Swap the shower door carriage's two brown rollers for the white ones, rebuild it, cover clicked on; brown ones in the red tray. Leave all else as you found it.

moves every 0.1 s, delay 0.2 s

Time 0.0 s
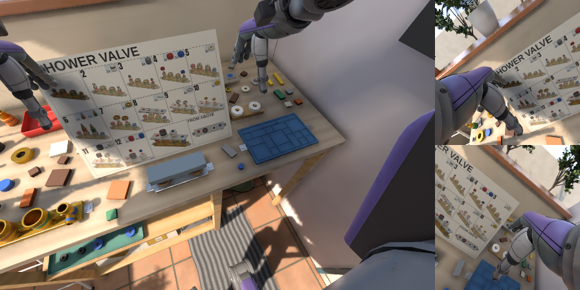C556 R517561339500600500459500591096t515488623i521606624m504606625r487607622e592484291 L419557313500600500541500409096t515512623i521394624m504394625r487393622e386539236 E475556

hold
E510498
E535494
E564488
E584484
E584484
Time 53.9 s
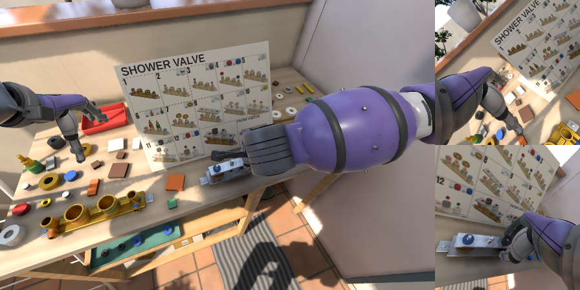C552 R514604317500600501515499599038t515524624i524571625m506582627r490540566e583534291 L428577317500600500499500400096t515512623i521394624m504394625r487393622e373533239 E500552

R521500527i500502500m500492498e516493492
R523499515m500499500
R525499508m500503501
R526500504t494506499
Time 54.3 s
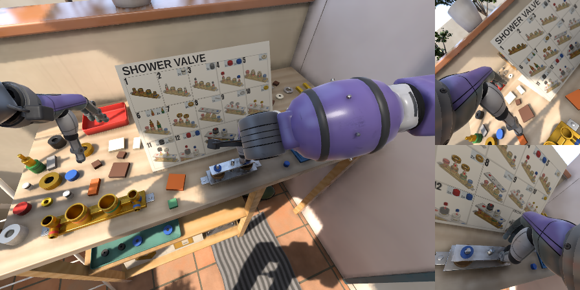C552 R519604325499600500514500599033t518520625i524569625m506567624r490540566e587531289 L428576317500600500499500400096t515512623i521394624m504394625r487393622e373533239 E500552

R514500486t493513499
R496500468t497510499e501502499
R481500473t500502500e487503509
R474500488e477504515
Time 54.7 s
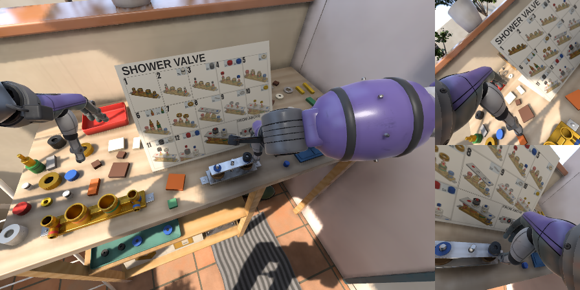C552 R525604321499600500514500599032t514524624i524570625m506570625r490540566e593531285 L428576317500600500499500400096t515512623i521394624m504394625r487393622e373533239 E500552

R469501493t502498500i501493499e472505517
R470501496i500487499e473503515
R486502510t501499500i499490499m501488498
R508501526i500498500m500485497
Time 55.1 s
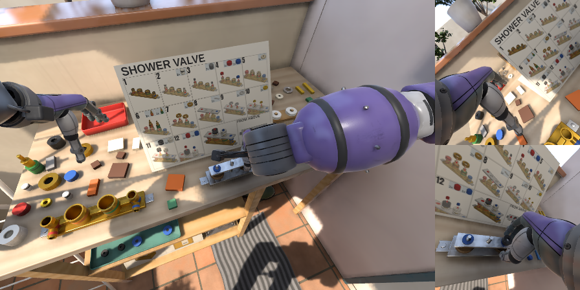C552 R516603317500600501515499599039t514524624i524573625m506583627r490540566e583533291 L428577317500600500499500400096t515512623i521394624m504394625r487393622e373533239 E500552

R521500526i500502500m500495498
R523500516m500500499
R524500508m500502501
R526500507t496507499m500502501e520494487
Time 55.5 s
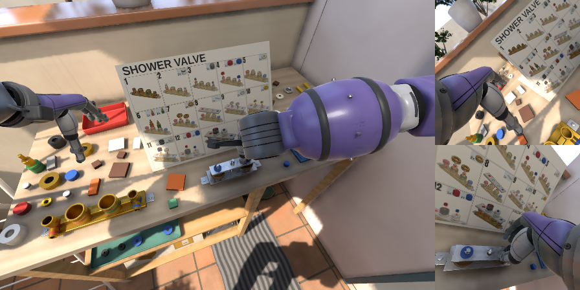C552 R519604325500600500514500599034t518520625i524569625m506568624r490540566e588532288 L428576317500600500499500400096t515512623i521394624m504394625r487393622e373533239 E500552

R518500506t497513499
hold
Rt500501500
hold
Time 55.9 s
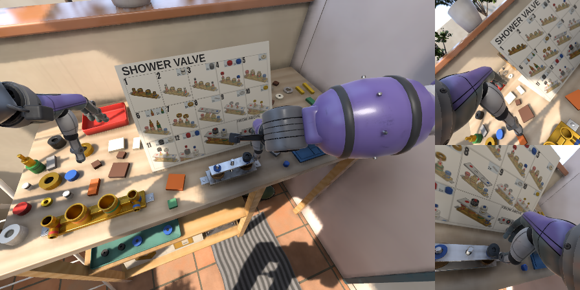C552 R527604327500600500514500599031t514524624i524570625m506570625r490540566e593531285 L428576317500600500499500400096t515512623i521394624m504394625r487393622e373533239 E500552

R499500496t501498500
R495501480
R489501465
R481500473e486506509
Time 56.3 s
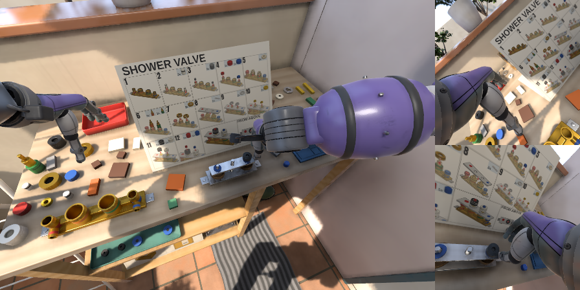C552 R526604323500600500514500599031t515524624i524570625m506570625r490540566e593531285 L428577317500600500499500400096t515512623i521394624m504394625r487393622e373533239 E500552

R475500488e477502515
R469501493i500492499e472503517
R471501495i499488499e474505514
R488502510i499492499m501487497e489501506
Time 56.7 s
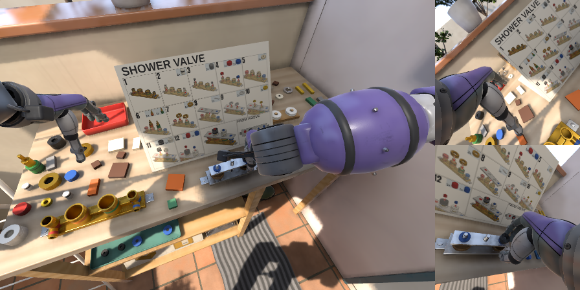C552 R519604317500600501515499599040t515523624i525578626m505578627r490540566e586533289 L428577317500600500499500400096t515512623i521394624m504394625r487393622e373533239 E500552

R511502527i500499500m499486497e508495496
R521500527m500495499
R523499516m500500501
R524499508i500501500m500503501
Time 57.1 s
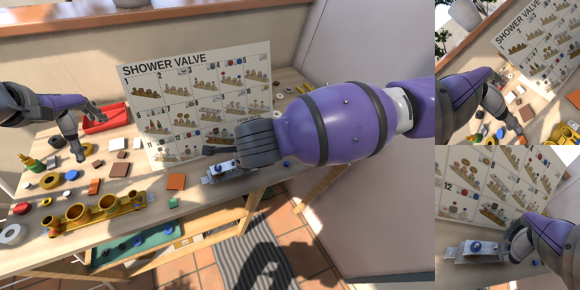C552 R517604324500600500514500599030t515523624i524568625m506568624r490540566e586532290 L428577317500600500499500400096t515512623i521394624m504394625r487393622e373533239 E500552

R526500504t494506500
R516501486t490510499
R500500469t489515498e503502498
R482500472t498504499e487503509
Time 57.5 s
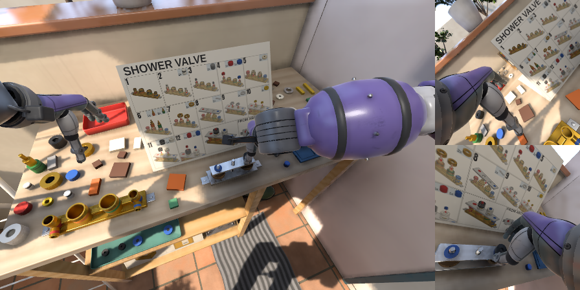C552 R526604325500600500515500599038t518517625i524570625m506570625r490540566e594532285 L428577317500600500499500400096t515512623i521394624m504394625r487393622e373533240 E500552

R473499489t501500500e476503516
R467500494e470503518
R469500495i501487499
R478499505t501499500i500486499m502494499
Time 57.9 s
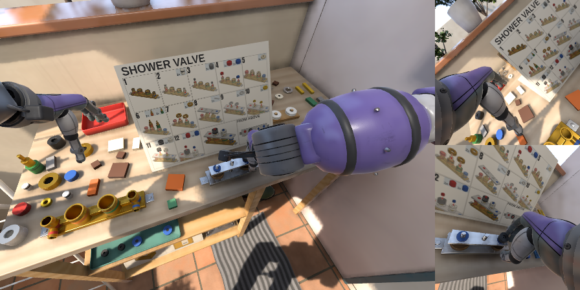C552 R520604317501600501516499599037t514525624i523581626m505573625r490540566e586533289 L428576317500600500499500400096t515512623i521394624m504394625r487393622e373533239 E500552

R497500516t500499500i500494499m503484497
R515499514i500501500m501488497
R521498505m501496499
R514499500m500501500
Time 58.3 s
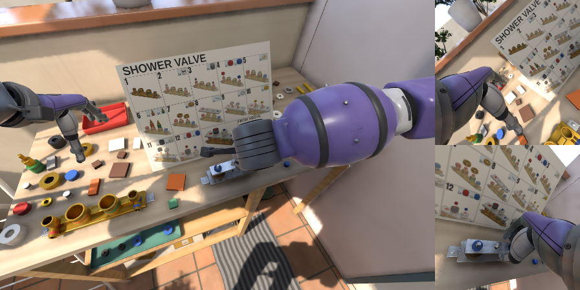C552 R516604321500600500515500599030t515524624i524567625m506570625r490540566e586533290 L428577317500600500499500400096t515512623i521394624m504394625r487393622e374533239 E500552

hold
Rm500503501
hold
Rt500502500i500498500m500498500
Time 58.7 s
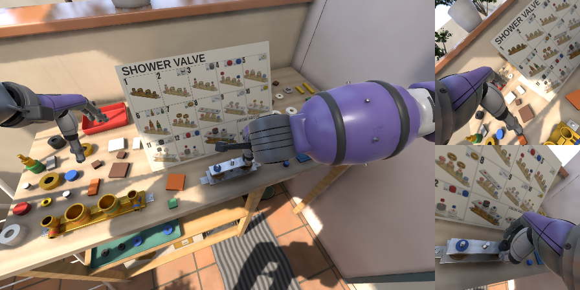C552 R520603321500600500514500599031t515523624i524570625m506569625r490540566e589533288 L428577317500600500499500400096t515512623i521394624m504394625r487393622e373533239 E500552

Rt500505500i500496500m500495500
hold
Rt500504500i500496500m500496500
Rt500504500i500496500m500495500
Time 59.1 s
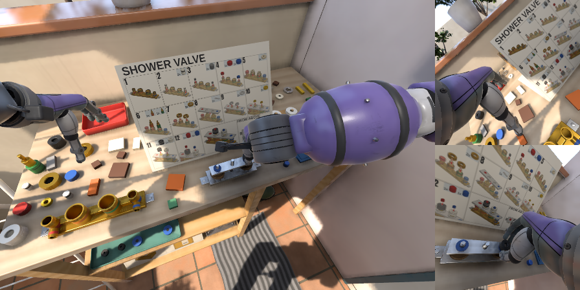C552 R520603321500600500514500599024t515527624i524566625m506566625r490540566e589533288 L428577317500600500499500400096t515512623i521394624m504394625r487393622e373533239 E500552

Ri500496500
Rt500499500i500501500m501500500
Rt500505499i499498500m500498499
Rt501511497i499496499m500496498r500500497
Rt501512497i499494499m499495498
R500500500500499500500t501509497i499496498r500500497
R500499500500492500500t501510497i499495498m500494498r500500497
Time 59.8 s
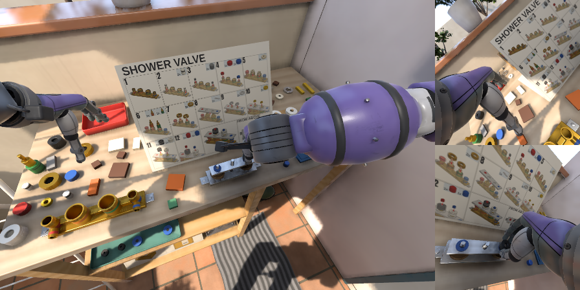C552 R520603321500600500514500599019t515530624i524564626m506564625r490540564e589533288 L428577317500600500499500400096t515512623i521394624m504394625r487393622e373533239 E500552

R500499500500485500500r500500497e509492494
R500498500500482500500i500494499
R500498500500481500500r500500497
R499498500500481500500t498511497
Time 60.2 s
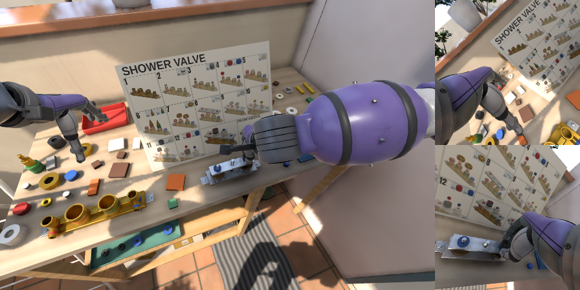C552 R520603321500600500499500600019t517530624i523564625m506563625r490540561e592530285 L428577317500600500499500400096t515512623i521394624m504394625r487393622e373533239 E500552

R499498500500483501500t496513497i499493498r500501497
R499498499500489501500t495514496i499492498m500495498
R500499500
Rt501513496i499494498m499492497r500501499
